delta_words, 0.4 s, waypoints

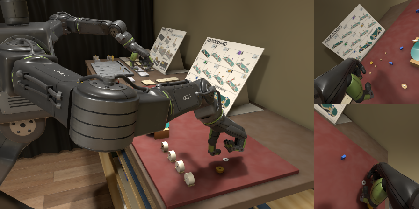R 184 394 624, -1 100 0, 94 1 34, 13, tips 17 28 106, 18 67 108, 6 44 74, -10 40 66, -21 39 60. L -75 294 1199, 0 100 0, -100 0 -1, 16, tips 17 -25 106, 17 -69 108, 6 -43 74, -10 -40 66, -21 -39 60. Base. Camera 425, 0 36 93, 100 1 0

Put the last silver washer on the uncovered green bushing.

R right 6 down 14 away 2 open 1t501500500i500500500m500500499r500500500l499500499 L right 0 tipaway 0 close 1t500500500i500500500m500500499l500500500 B500500500
